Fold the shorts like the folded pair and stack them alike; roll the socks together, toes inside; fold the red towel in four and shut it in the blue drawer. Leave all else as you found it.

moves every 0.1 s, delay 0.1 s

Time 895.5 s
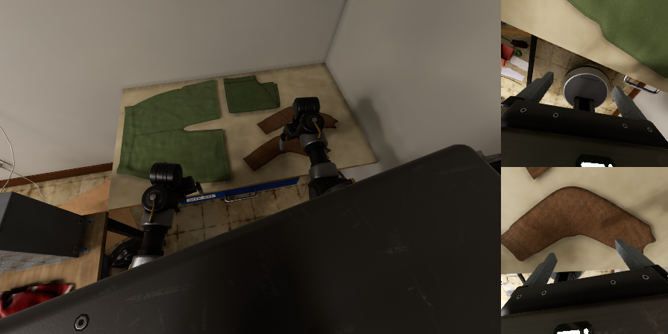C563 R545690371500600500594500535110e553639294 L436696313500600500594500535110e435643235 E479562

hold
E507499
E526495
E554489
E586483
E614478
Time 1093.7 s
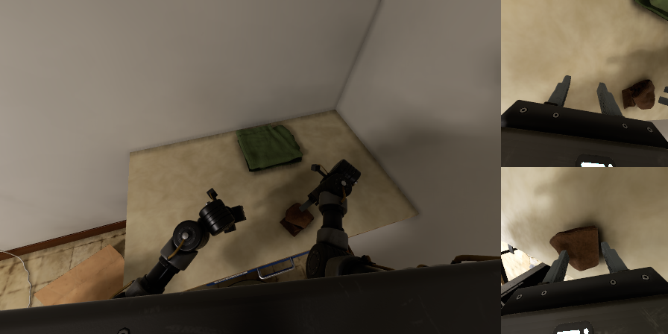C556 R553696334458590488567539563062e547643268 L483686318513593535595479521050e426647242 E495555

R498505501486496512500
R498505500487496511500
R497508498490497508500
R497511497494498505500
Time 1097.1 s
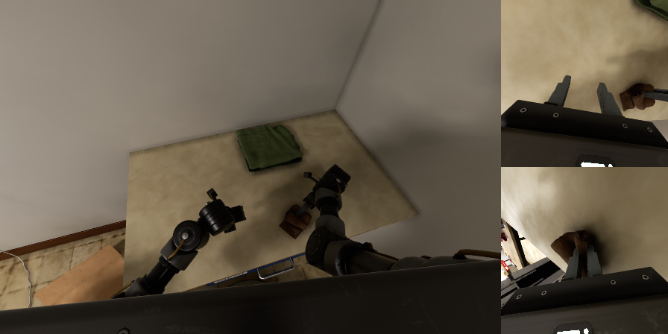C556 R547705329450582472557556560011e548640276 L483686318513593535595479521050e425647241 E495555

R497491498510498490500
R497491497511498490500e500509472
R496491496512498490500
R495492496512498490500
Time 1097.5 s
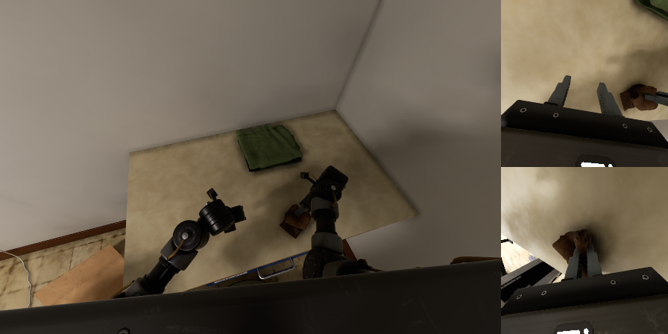C556 R546701328462591484562538568011e545643264 L483686318513593535595479521050e426647241 E495555

R495493496512499490500
R495494495514499489500
R494494494515498489500
R493494494515498489500
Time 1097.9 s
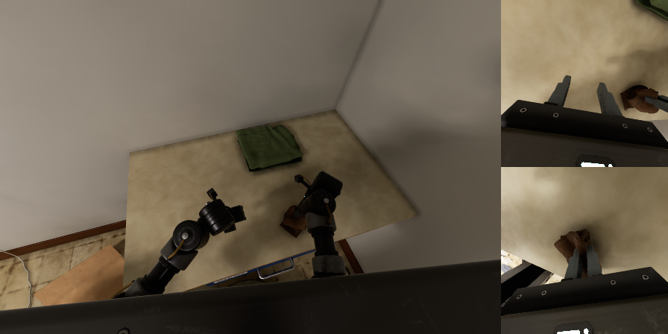C556 R544698326477597500565515575010e547646250 L483686318513593535595479521050e426647241 E495555

R493495493516498489500
R492495493517499490500
R490495493516499491500
R490496494514498492500
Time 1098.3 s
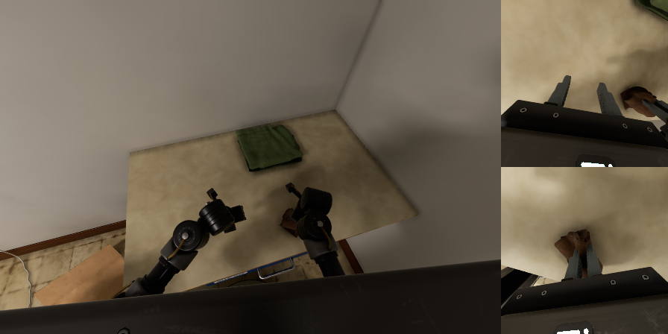C556 R541696324493597522563487576010e560648237 L483686318513593535595479521050e426647241 E495555

R491497495512498493500
R492497495510498494500
R493498495508499494500
R496500495507499495500
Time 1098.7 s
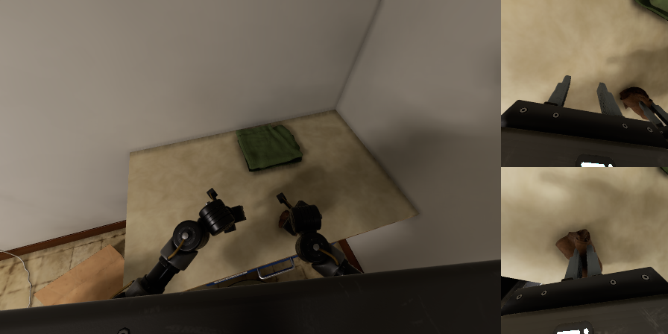C556 R537695321503592539559467573010e585645246 L483686318513593535595479521050e425647241 E495555

R495501495506499495500
R495500495506499495500e499479567
R493500496506500496500e490473575
R496501498505500496500e484468574
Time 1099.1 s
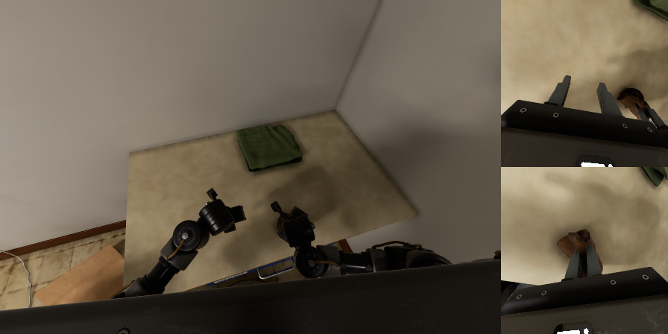C556 R535695319508587549556456570010e593637271 L483686318513593535595479521050e425647242 E495555

R500502499505500495500e477467567
R501502499505500495500
R499501499506500495500
R497501498508500494500e461474539
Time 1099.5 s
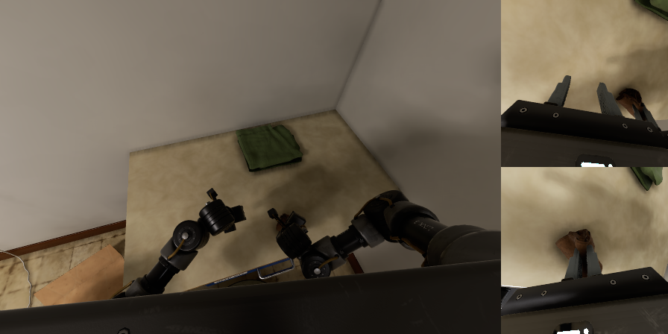C556 R534696317513582556553447566010e580622301 L483686318513593535595479521050e425647241 E495555

R496502499510500492500e472479528
R495503497510499492500e480488515
R495504495510499493500e483498505
R494505494510499493500e482504498
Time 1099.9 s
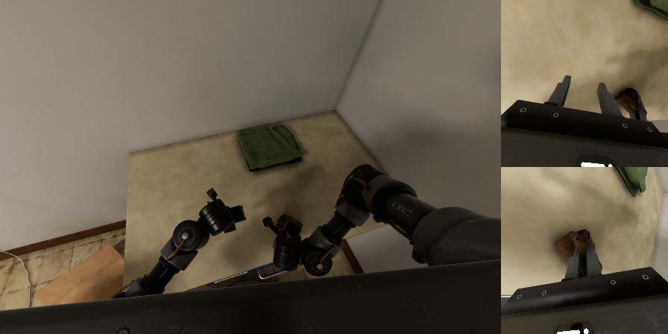C556 R534697316520573566547434559010e572617309 L483686318513593535595479521050e426647241 E495555

R494505495510500493500e482508494
R496503497507500496500e488506495
Re495503498
R500500500
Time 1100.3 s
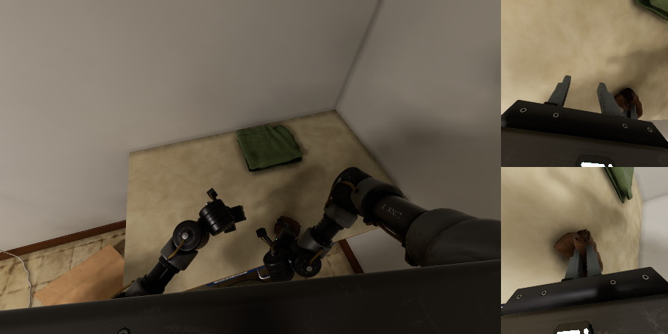C556 R531699314525562575540424550010e565619308 L483686318513593535595479521050e426647241 E495555

hold
hold
hold
hold
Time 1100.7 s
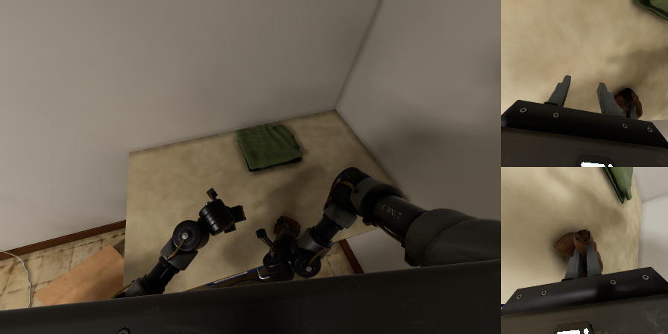C556 R531699314524562575541424550010e565619308 L483686318513593535595479521050e425647241 E495555

hold
hold
hold
hold
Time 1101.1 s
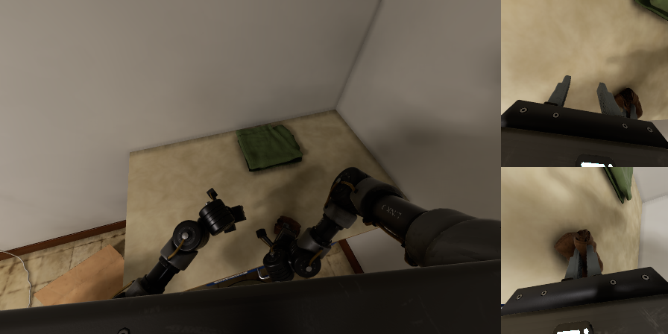C556 R531699314524562575541424550010e565619308 L483686318513593535595479521050e426647241 E495555

hold
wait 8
R497501497500500500504
R494502495500500500512
R496500496
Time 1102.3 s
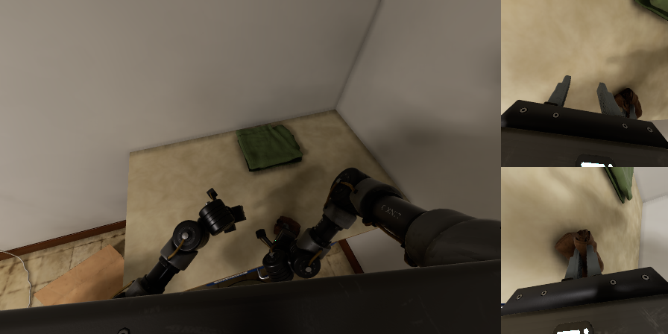C556 R530699313524562574541424550022e564619307 L483686318513593535595479521050e425647241 E495555

R500497500500500499519e504499500
R502494502500500500500e507496503
R501492501500500501507e506494505
R497489494499498502500e502494506
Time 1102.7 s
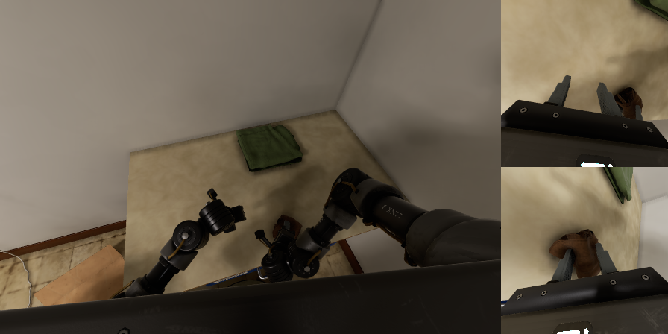C556 R530698313524562574541424550043e566619308 L483686318513593535595479521050e426647241 E495555

R491487486499497504500e498494506
R488486482498497506500e496495505
R488486483497498507504e500495504
R493488489495501509500e515495503
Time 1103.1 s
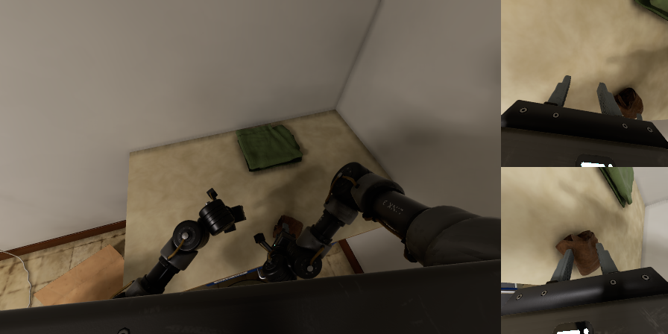C556 R527693308517565574543428554047e565616310 L483686318513593535595479521050e426647241 E495555

R498490495491504512500e531496500
R501493500489506514500e541496498
R502494502490506514500e542497495
R503494503491506513500
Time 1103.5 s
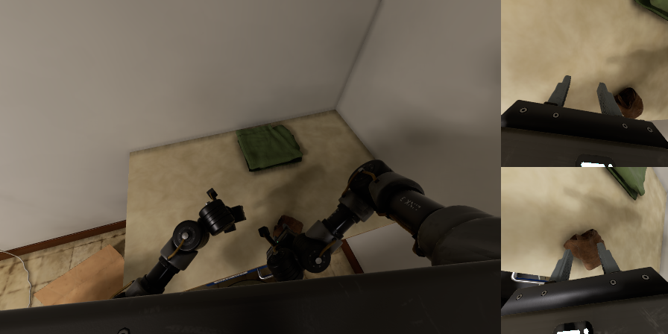C556 R526689306509576564558444559047e576615310 L483686318513593535595479521050e425647241 E495555

R504494505491505512503
R504495507492505512500
R506496508493504511500
R506497508494503509500
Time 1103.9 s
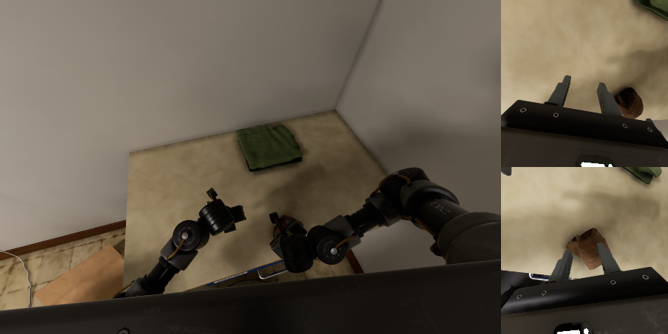C556 R528686308499585553572464559050e598615301 L483686318513593535595479521050e426647241 E495555

R504498508495503508500
R505498509496503506500
R505499507
hold
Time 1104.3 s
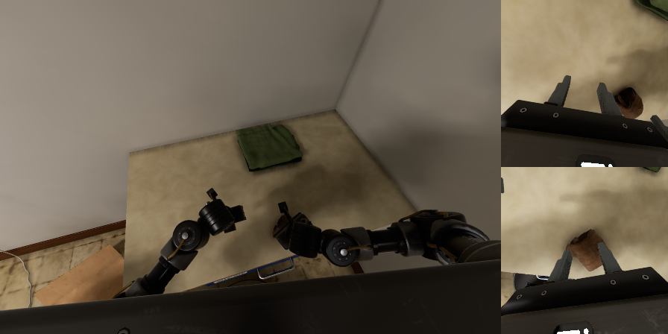C556 R530685311494588547577474558050e608624283 L483686318513593535595479521050e426647241 E495555

R500500503
hold
hold
hold
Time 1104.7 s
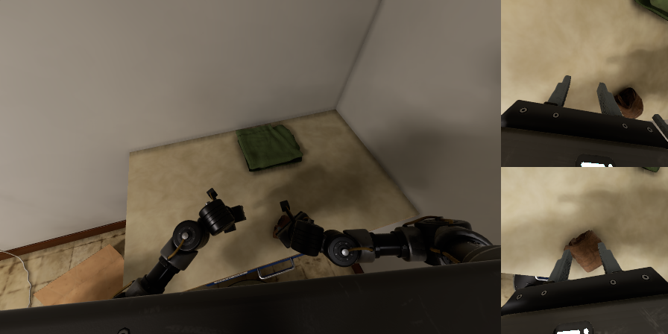C556 R530685312493588548577474558050e610625278 L483686318513593535595479521050e426647241 E495555

hold
R500500499
R500500499
hold
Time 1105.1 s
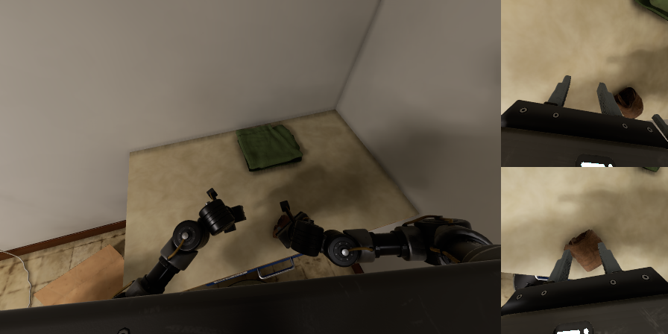C556 R530685312493588548577474558050e609625279 L483686318513593535595479521050e426647241 E495555

hold
hold
R490498500498498503503
R490498503497497504500
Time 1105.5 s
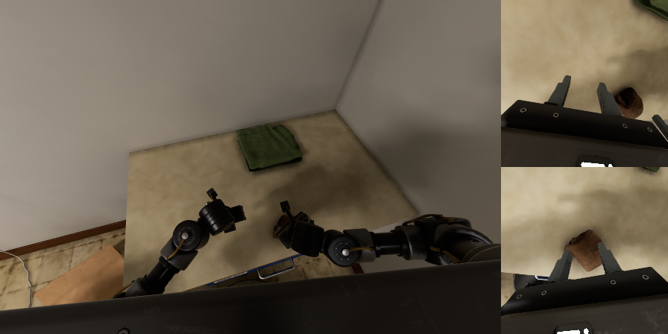C556 R530685312493588548577474559050e610625280 L483686318513593535595479521050e426647241 E495555

R505502503497499502500
R506499508499499502500
R504500509498498502500
R511504505497499501500
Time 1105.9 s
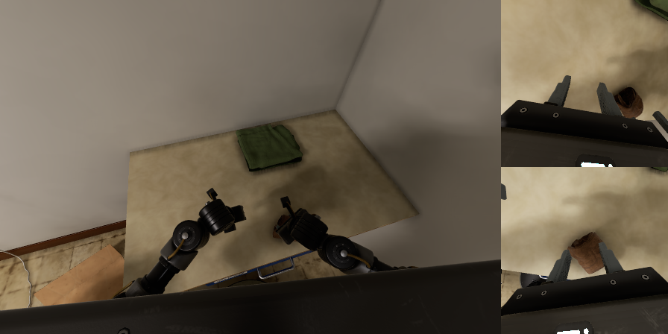C556 R529685314487589544576480562053e602639250 L483685318513593535595479521050e425647242 E495555

R513506500e481506469
R507502499500501499500e510496505
Re519494521
Re515495520
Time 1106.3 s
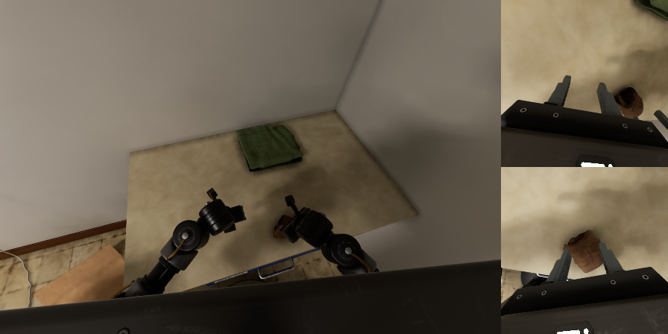C556 R533686314488590542576481562053e593643235 L483686318513593535595478521050e426647242 E495555

Re516494526
Re514494526
R498501499e509494523
Re509493526
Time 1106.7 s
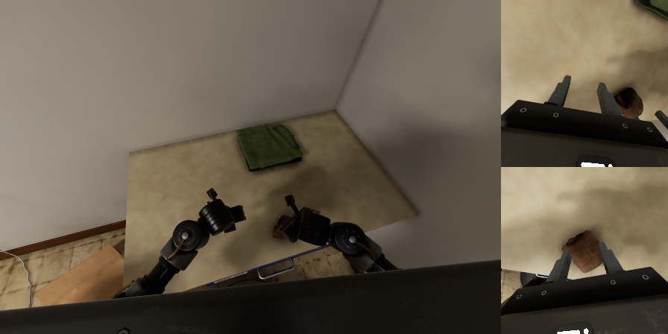C556 R533686314488590542576481562053e599640244 L483686318513593535595479521050e426647241 E495555

Re510491529
Re510489531
Re510487534
Re510485537
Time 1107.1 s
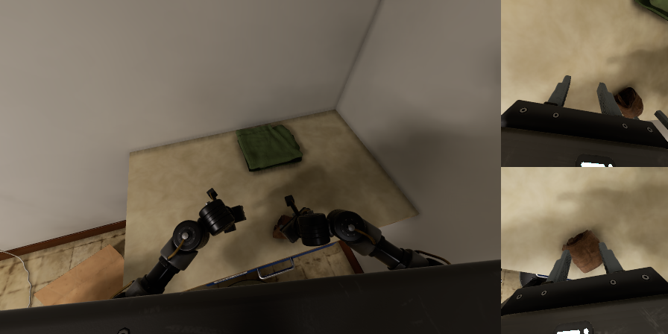C556 R532686314488590542576481562053e604637256 L483686318513593535595479521050e425647241 E495555

R502502502498499502503e508484533
R507504507493497505500e507487523
R512507512489495507504
R516508515486494508500
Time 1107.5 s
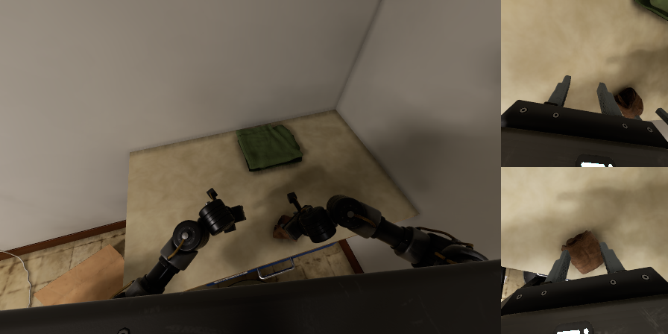C556 R534687316483592536575488565060e609630269 L483686318513593535595479521050e426647241 E495555

R517507516485493509504
R516505517485493510500
R516505516486494510503
R515504515487494509500
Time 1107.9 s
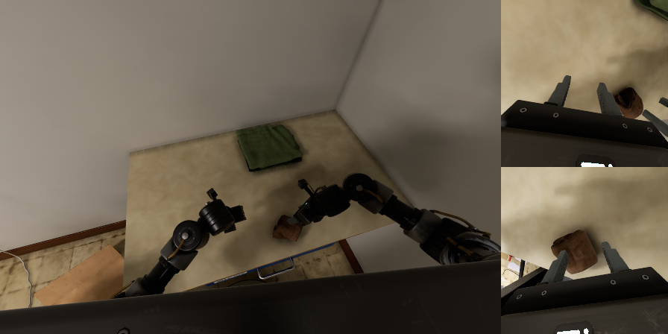C556 R541690322468594515568512572067e613624276 L483686318513593535595479521050e425647241 E495555

R513503513488494508503
R511503512489495508500e499487522
R509502510491496506500e500486520
R506501506e500491512
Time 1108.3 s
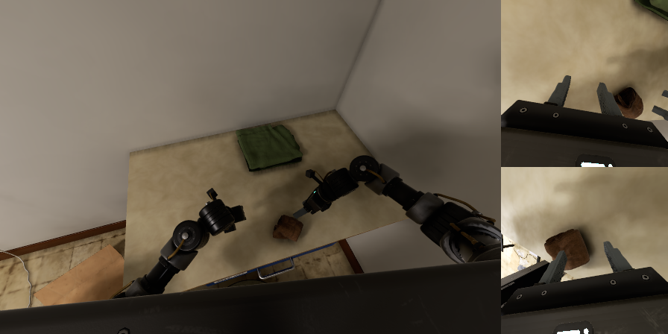C556 R547692328457590496560532573070e614619283 L483686318513593535595479521050e425647241 E495555

hold
hold
hold
hold
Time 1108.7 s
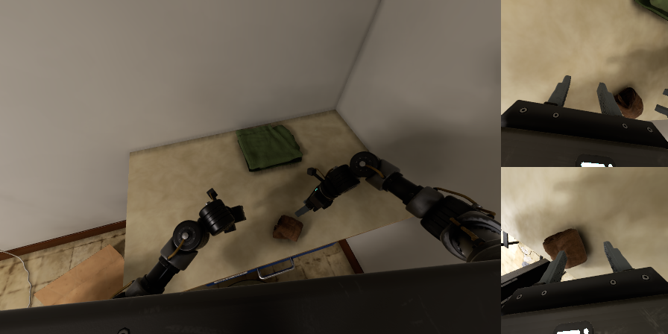C556 R548692329456589494559534573070e614617287 L483686318513593535595479521050e425647241 E495555

hold
hold
R499500501
hold
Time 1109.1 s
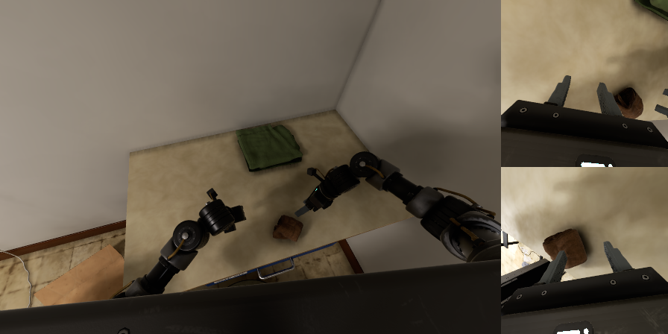C556 R547692329456589494559534573070e614617286 L483686318513593535595479521050e425647241 E495555

hold
R500500500
hold
R500500500500500500497
R500497499502503499497
R500495499505506498500
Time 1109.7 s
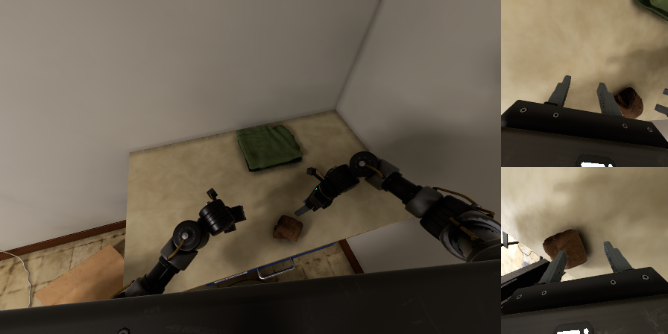C556 R547692329456590494559534573070e614617287 L483686318513593535595479521050e425647241 E495555

R501493498507507498500
R502492498507508497495
R501491498508510496500
R501490498509511496496
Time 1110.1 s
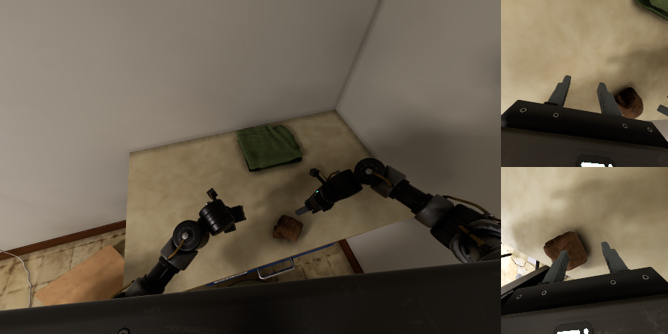C556 R548689329460591507568525569062e618617281 L483686318513593535595479521050e425647241 E495555

R501489497509511496500
R502488498510512496497
R502489498510512496500
R502489497510511496497
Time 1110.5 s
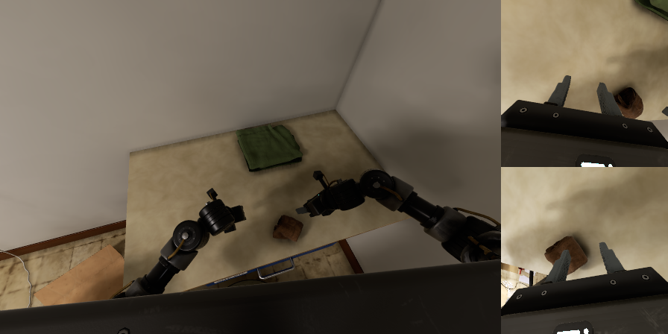C556 R549684327470591528581510557055e622619273 L483686318513593535595479521050e426647241 E495555

R501489497509510496500
R501490498508510497500
R501491498507509497500
R501492498506508497500
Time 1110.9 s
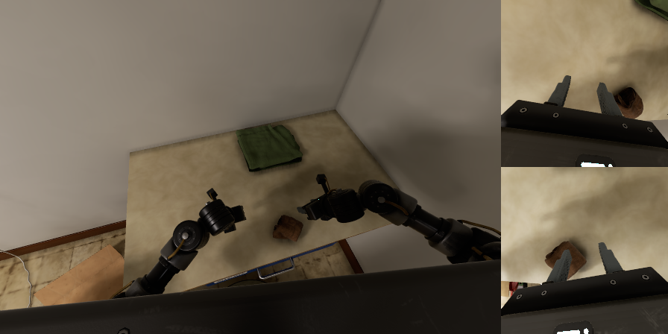C556 R549679326479588543589499545052e623621268 L483686318513593535595479521050e426647241 E495555

R501495498504505498500
R501498499502502499497
R500500500501500500497
R500500500500500500497
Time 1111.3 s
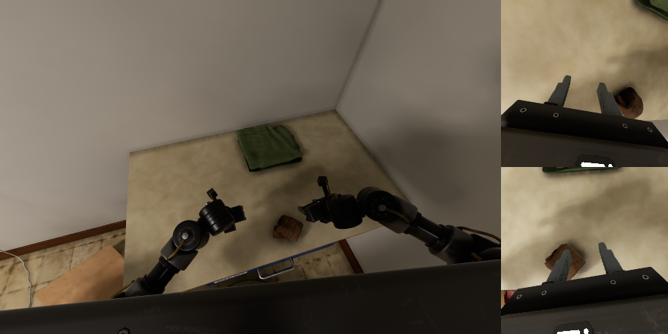C556 R549678326483587547591496541049e622622265 L483686318513593535595479521050e425647241 E495555

R500500500
hold
hold
hold
B500500504
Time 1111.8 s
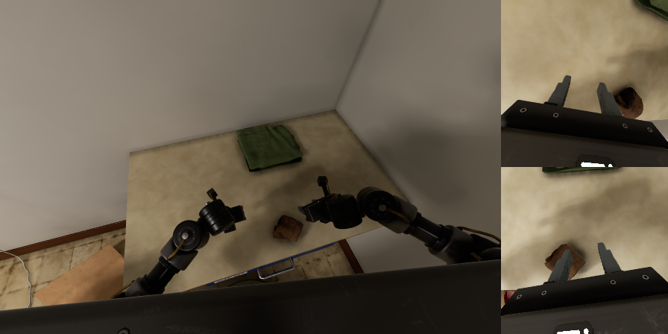C556 R550678326483587547591496541049e622622266 L483686318513593535595479521050e425647241 E495555

B500500514
B500500526
B500500537
R498500501 L498500500 B500500547
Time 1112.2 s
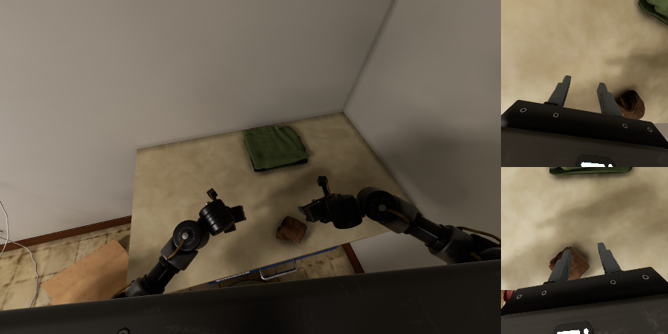C556 R549678326483587547591496541049e622622266 L483686318513593535595479521050e425647241 E495555

R498500501500499500500 B500500557
B500500565
B500500571
B500500575
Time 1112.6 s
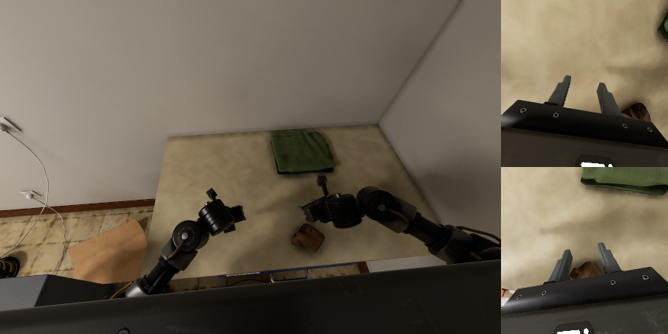C556 R549678326482587546591496542049e623622263 L483686318513593535595479521050e426647243 E495555

L499500500 B500500578
B500500579
B500500578
B500500575
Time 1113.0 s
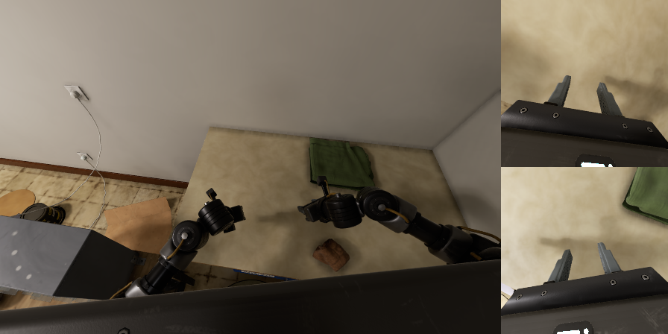C556 R549678326482587546591496542049e623622262 L482686318513593535595479521050e426647243 E495555

B500500572
B500500565
B500500558
B500500549
